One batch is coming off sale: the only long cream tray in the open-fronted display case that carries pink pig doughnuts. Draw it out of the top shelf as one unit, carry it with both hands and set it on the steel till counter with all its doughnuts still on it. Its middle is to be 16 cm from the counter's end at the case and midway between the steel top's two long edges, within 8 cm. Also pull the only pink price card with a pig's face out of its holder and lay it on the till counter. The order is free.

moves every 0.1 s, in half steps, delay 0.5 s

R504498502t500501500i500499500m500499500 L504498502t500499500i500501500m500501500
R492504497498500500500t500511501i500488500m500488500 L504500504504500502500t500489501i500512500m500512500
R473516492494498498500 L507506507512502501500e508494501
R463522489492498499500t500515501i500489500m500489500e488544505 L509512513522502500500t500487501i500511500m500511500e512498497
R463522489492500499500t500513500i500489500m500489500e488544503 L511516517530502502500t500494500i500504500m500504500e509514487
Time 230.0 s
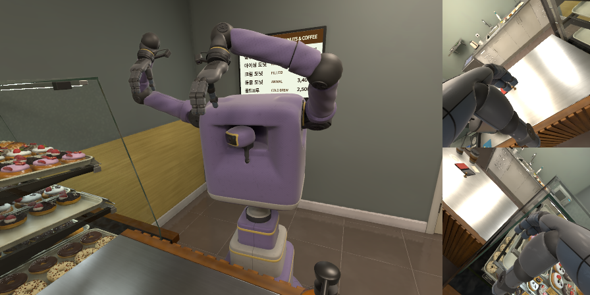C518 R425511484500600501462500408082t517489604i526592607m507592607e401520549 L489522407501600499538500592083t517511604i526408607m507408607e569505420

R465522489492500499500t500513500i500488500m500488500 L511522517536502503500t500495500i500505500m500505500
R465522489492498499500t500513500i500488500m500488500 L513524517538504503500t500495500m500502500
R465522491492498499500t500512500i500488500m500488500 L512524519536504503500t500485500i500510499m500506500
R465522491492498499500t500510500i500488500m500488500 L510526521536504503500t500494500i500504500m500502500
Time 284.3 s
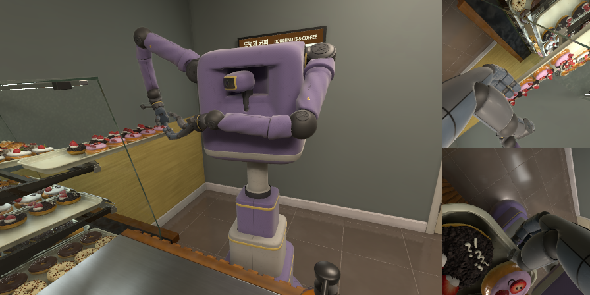C518 R410568564503558419546572553000t517536604i526551605m507551605e411457557 L445545478420458543535409477052t517494606i526426607m507426607e560544435

R504470500
R504474500498496502500
R504484502t501527485i500479488m500489495
R502490502496498502500
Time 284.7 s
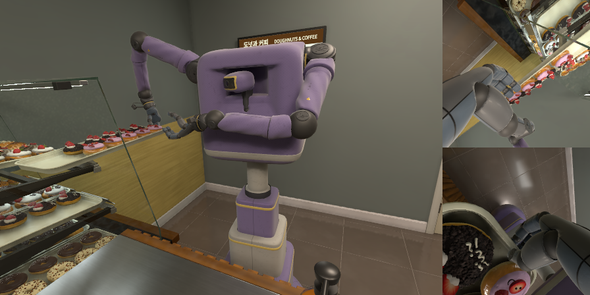C518 R401567567510557419540573556000t517536604i526551606m507551606e408460553 L445545478420458543535409477052t517494606i526426607m507426607e560544435

R502492502
hold
hold
L504500502e498512506
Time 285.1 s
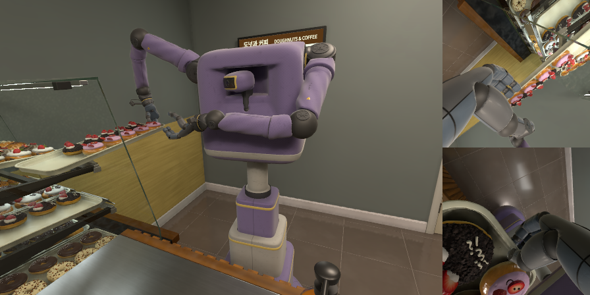C518 R401563567512558419538572557000t518536604i526552606m507552606e409457551 L446545478420458542535409477052t517494606i526426607m507426607e561544435

R504492502e501506492 L504508500e499528514
Re505508490 L504516502e501540518
Re509510491 L504522500e499544516
Re511512491 L504528502e499546514
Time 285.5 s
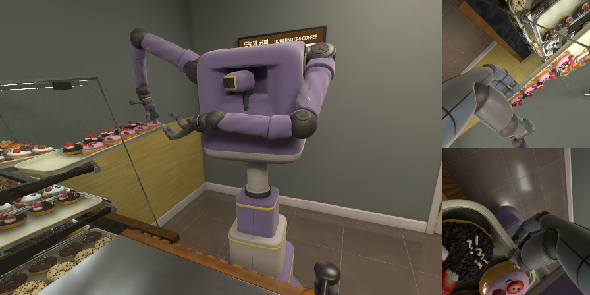C518 R401562567513558419538572557000t518536604i526551605m507551605e409457551 L445545478420458543535409477052t517494606i526426607m507426607e560544435

R504492502494500502500e511512489 L504532502e499548514
Re513514491 L504534500e499550512
Re513516489 L504536500e499550510
Re513518487 L504534500e499550510
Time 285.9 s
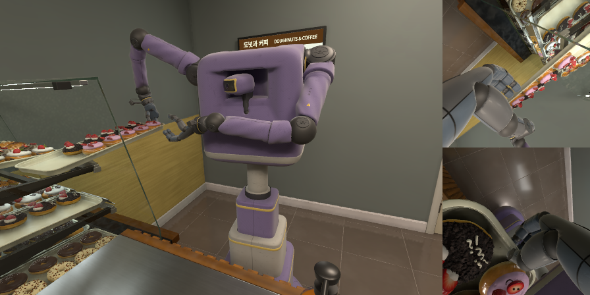C518 R401562567512558419538572557000t518536604i526551605m507551605e410459549 L445549478420458543535409476052t517494606i526426607m507426607e561552438

Re513516489 L504532500e497546510
Re513514493 L504530502e497542510
R504494502e512512495 L504524502e497536508
Re508510497 L504518502e497528508
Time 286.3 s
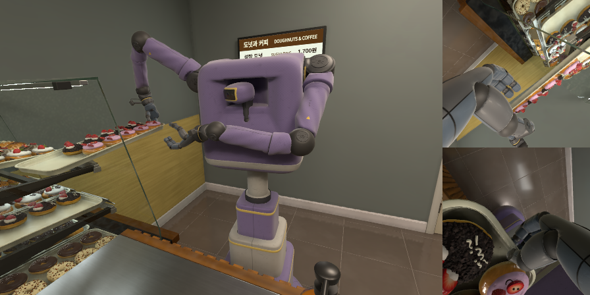C518 R401562567512557419538573557000t518535604i526551605m507551605e412462545 L445558478420458543535409476052t517494606i526426607m507426607e561563440

R502496502 L504510502e497520508
L504502502e497512508
Rt499527485 Le498504506
R504494502
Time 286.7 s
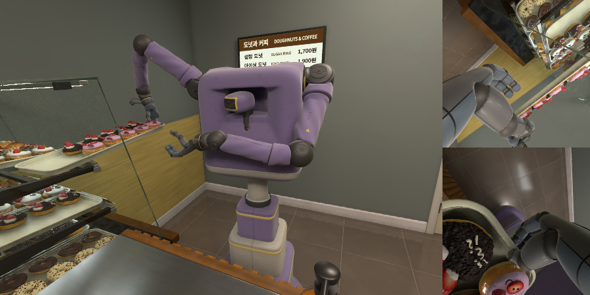C518 R401562567512557419538573557000t518535604i526551605m507551605e415466542 L446564478420458543535409476052t517494606i526426607m507426607e562573442

hold
hold
R504508502
R504522504e480526500
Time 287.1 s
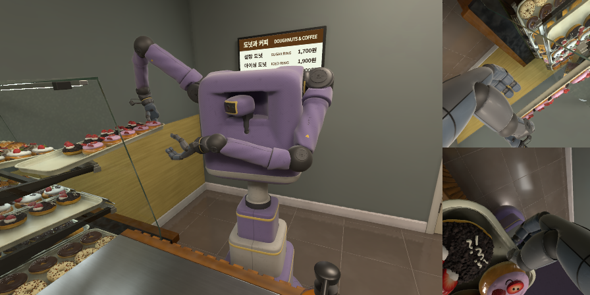C518 R401562567512557419538573557000t518535604i526551605m507551605e415467541 L446566478420458543535409477052t517494606i526426607m507426607e562576444

R502526504492498505500e478530504
R498522504490498505500e485522517
R491512507e492514521
R483504509494498502500e493512517
R473498512496494502500e491516515
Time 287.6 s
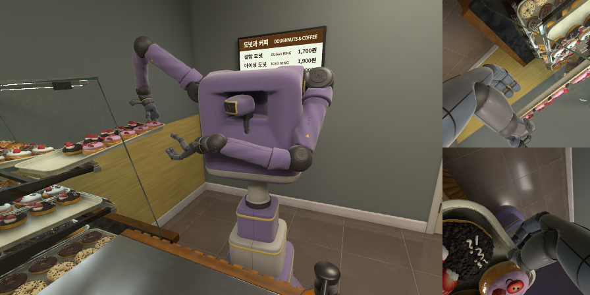C518 R401564567512557419538573557000t517535604i526551605m507551605e413470541 L446566478420458543535409476052t517494606i526426607m507426607e562576444

R465496515498492502500e491518515
R461494517498492502500e491518515
R461494515496492502500e489520515
R467494515496494502500
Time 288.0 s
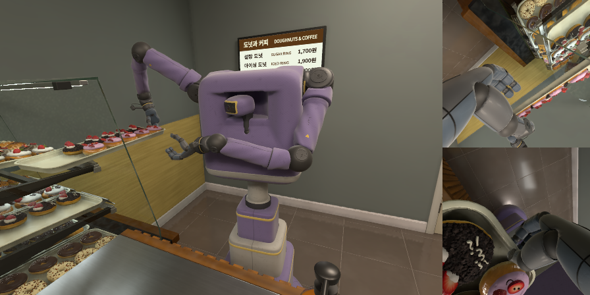C518 R399570568513554417537576554000t517536604i526551605m507551605e410474544 L446566478420458543535409476052t517494606i526426607m507426607e562576444

R477494510496494502500
R489494507
hold
hold
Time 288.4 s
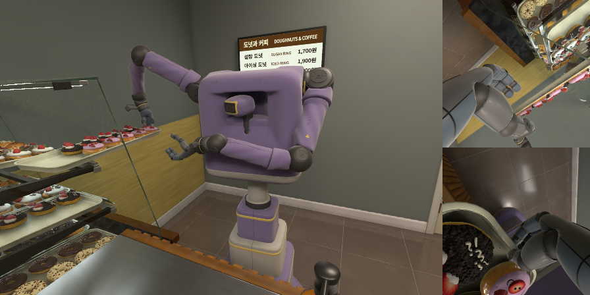C518 R391570571517554418533575557000t517536604i526551605m507551605e408478546 L446566478420458543535409476052t517494606i526426607m507426607e562576444

hold
R512494497
R521494492
R531494487
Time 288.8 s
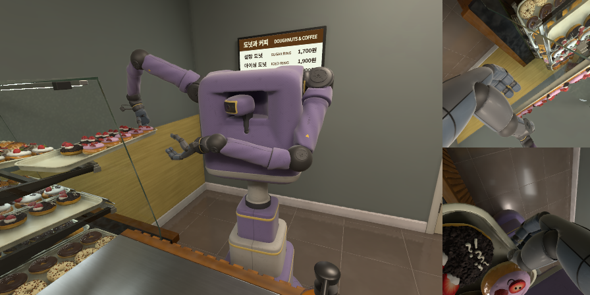C518 R386570573520554418531576557000t517536604i526551605m507551605e407480547 L446566478420458543535409476052t517494606i526426607m507426607e562576444

R537494483
R539494483
R537494485
R533494489
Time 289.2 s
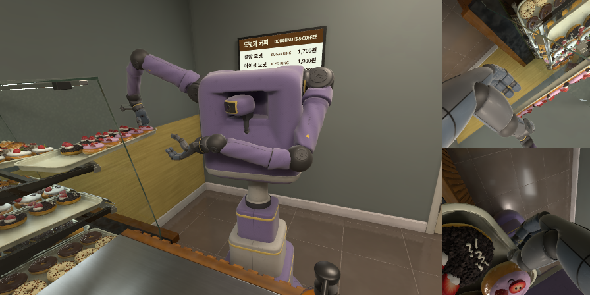C518 R387570572520554418531575558000t517536604i526551605m507551605e407479546 L446566478420458543535409476052t517494606i526426607m507426607e562576444

R527494492
R518494497
hold
hold
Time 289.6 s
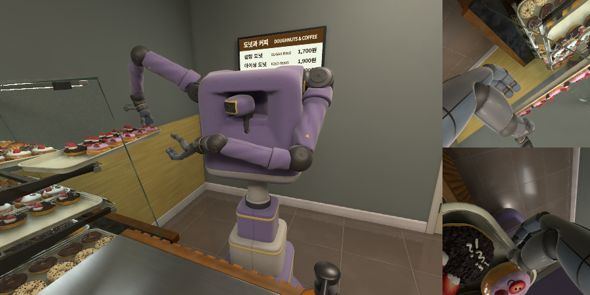C518 R395570568520554418531576557000t517536604i526551605m507551605e409475544 L446566478420458543535409476052t517494606i526426607m507426607e562576444

R506482504500502500500
R510468505504508500500e501496468
R514460503506510500500e500496456
R520460500504512500500
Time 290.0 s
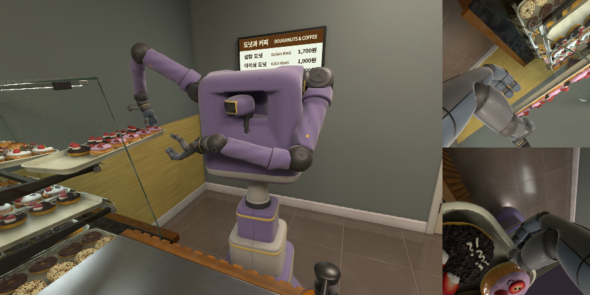C518 R399570567520554418531576557000t517536604i526551605m507551605e410473542 L446566478420458543535409476052t517494606i526426607m507426607e562576444

R536468495500514500500
R551480490498514500500e510488469
R565488483498514502500e505496461
R572490478498514502500e512488471
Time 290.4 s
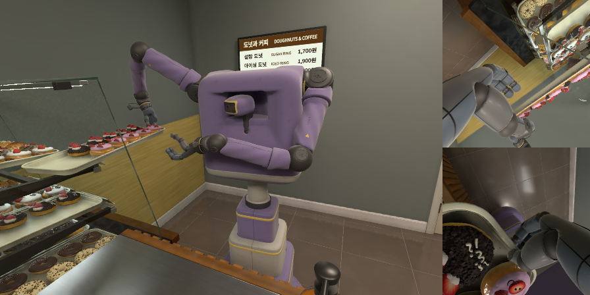C518 R400566567517557419535573559000t517536604i526551605m507551605e411473536 L446566478420458543535409476052t517494606i526426607m507426607e562576444

R576492476496514502500e512486479
R576494476496514502500e504498476
R569494484498514502500e496508478
R562494497498512502500e489514487 L502498502
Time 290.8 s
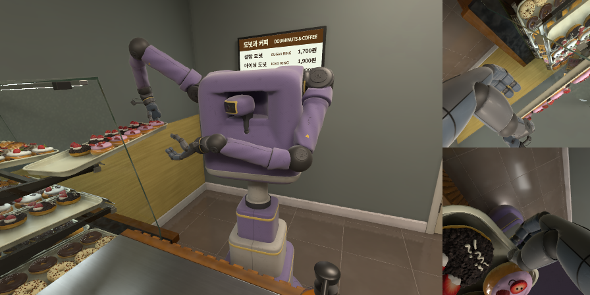C518 R407562564510559420541571557000t517536604i526551605m507551605e413470529 L446566478420458543535409476052t517494606i526426607m507426607e562576444

R555490516498508500500e484516503
R549488530498504500500e479520514
R541486535498504502500e475526518
R537486533500504502500e482522522
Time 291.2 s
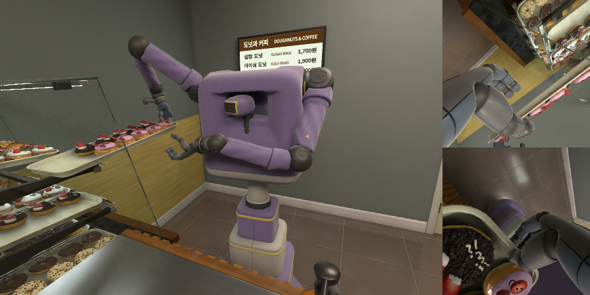C518 R423561558501559419547571552000t517536604i526551605m507551605e414470523 L446566478420458543535409476052t517494606i526426607m507426607e562576444

R528488526e490508521
R522492520e493502519
R513494513e497498514
R509494509e498498504
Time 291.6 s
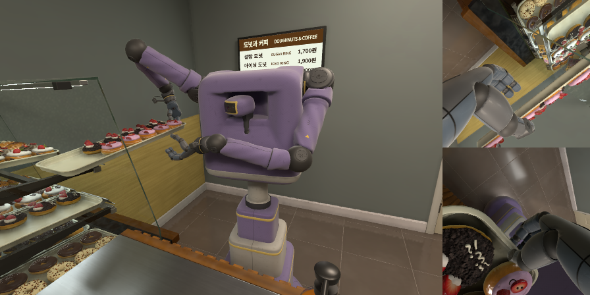C518 R434560561497560420550570551000t517536604i526551605m507551605e410475525 L445566478420458543535409476052t517494606i526426607m507426607e561576444

Re498498504
R504494506
hold
hold
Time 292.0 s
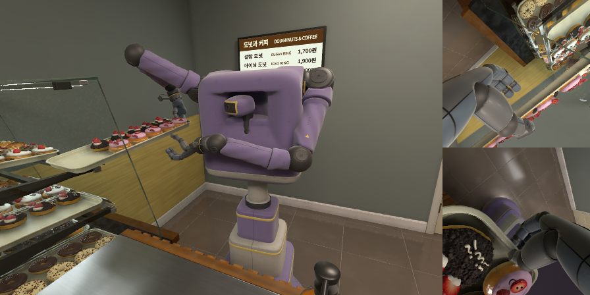C518 R438559565496561421551570551000t517536604i526551605m507551605e408477528 L445566478420458543535409476052t517494606i526426607m507426607e561576444

Le496480476
L504496504e493460456
Le490452453
Le489452457
